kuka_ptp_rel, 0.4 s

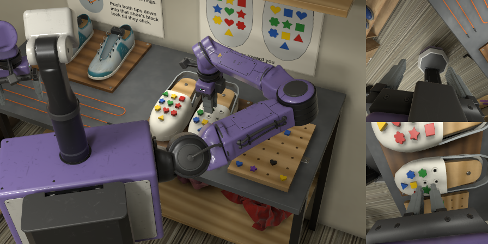R joints 139 77 37 117 65 98 -51, 438 -365 115, 2 -3 -100, 83 -56 3, 19. L joints 151 38 44 112 -22 -91 76, 439 176 246, 0 0 -100, 0 -100 0, 94. Torso joints 700. Base. Camera -782 -146 1263, 71 -8 -70, -15 -99 -4

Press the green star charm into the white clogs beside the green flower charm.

R: PTP_REL {A1 -0.39, A2 -0.47, A3 -0.10, A4 0.08, A5 0.27, A6 -0.75, A7 0.71}
R: GRIP(0.0)
L: PTP_REL {A1 -0.04, A2 0.15, A3 -0.07, A4 -0.01, A5 -0.08, A6 0.00, A7 -0.11}
